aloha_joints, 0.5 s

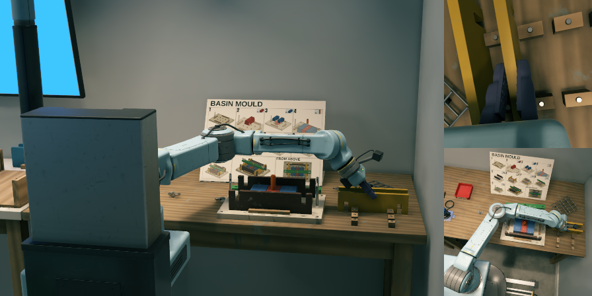R joints 13 90 -91 82 79 58 158, 457 -584 57, 0 -66 -75, -100 0 0, 11. Torso joints 481. Base. Camera -1351 -539 631, 95 21 -24, 21 -98 -2
[0.229, 1.571, -1.592, 1.429, 1.380, 1.017, 2.755, 0.16, 0.481, 0.000, 0.000, 0.000]

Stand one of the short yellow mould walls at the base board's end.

[0.231, 1.505, -1.622, 1.418, 1.296, 1.058, 2.753, 0.00, 0.482, 0.000, 0.000, 0.000]
